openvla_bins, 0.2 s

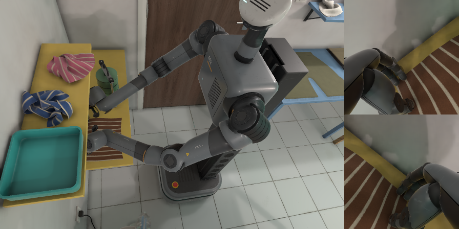R -488 36 1124, -16 56 82, -97 7 -23, 38, tips 17 20 124, 26 74 125, 6 74 124, -13 40 67. L -455 210 1012, -15 55 82, 97 -7 23, 37, tips 17 -20 124, 26 -74 124, 6 -74 125, -13 -40 67. Base. Camera 1026, 14 -56 -82

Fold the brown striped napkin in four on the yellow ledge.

128 128 128 128 128 128 99 128 128 127 128 128 128 128 128 128 128 128 128 128 129 129 128 128 128 99 128 128 128 128 128 128 128 128 128 128 128 128 128 128 128
